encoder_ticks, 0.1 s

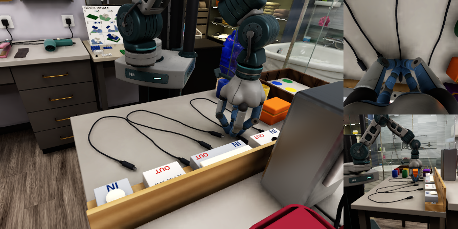R joints -16 -49 29 106 0 45 -30, 387 393 19, 0 0 -100, -7 100 0, 6, tips 0 -12 159, 11 0 159, 0 13 159, -10 0 159. Torso joints 576. Base. Camera 908 334 360, -83 -20 -53, -26 96 5
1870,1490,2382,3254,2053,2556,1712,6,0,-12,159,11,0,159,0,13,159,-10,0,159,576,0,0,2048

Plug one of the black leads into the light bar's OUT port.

1872,1486,2379,3264,2053,2551,1717,0,0,-5,157,3,0,157,0,5,157,-2,0,158,576,0,0,2048
